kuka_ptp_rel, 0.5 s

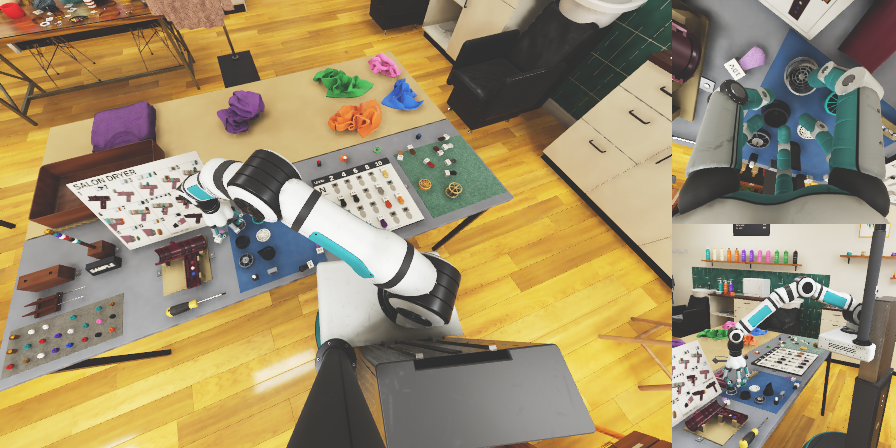R joints -58 62 69 0 50 155, 415 563 879, 0 0 -100, -13 -99 0, 43, tips 0 -31 146, 52 -17 146, 16 23 147, -16 23 147, -33 -11 147. Torso joints 763. Base. Camera 3 185 1687, 43 -4 -90, -10 -100 0

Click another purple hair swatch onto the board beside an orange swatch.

PTP_REL {A1 -4.86, A2 10.11, A3 -18.26, A4 -0.02, A5 8.09, A6 6.61}
GRIP(42.3)
